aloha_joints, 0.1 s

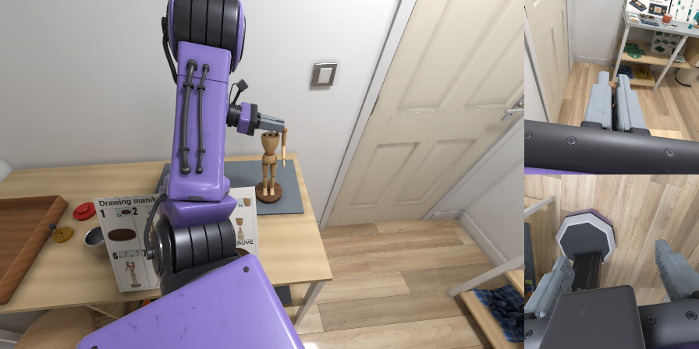R joints 170 -18 -20 112 45 -78 -5, 435 -300 371, 0 0 -100, 0 -100 0, 94. L joints 156 27 -66 108 120 -112 73, 396 540 344, 86 -45 -25, -46 -89 0, 9. Torso joints 825. Base. Head 62 47. Camera 88 71 721, 32 61 -73, 88 -47 0
[2.716, 0.472, -1.156, 1.893, 2.096, -1.949, 1.270, 0.09, 2.961, -0.316, -0.350, 1.948, 0.778, -1.364, -0.089, 1.00, 0.825, 0.000, 0.000, 0.000, 1.082, 0.813]

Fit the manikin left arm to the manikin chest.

[2.697, 0.486, -1.148, 1.872, 2.108, -1.951, 1.271, 0.00, 2.959, -0.316, -0.350, 1.949, 0.778, -1.361, -0.091, 1.00, 0.826, 0.000, 0.000, 0.000, 1.081, 0.812]
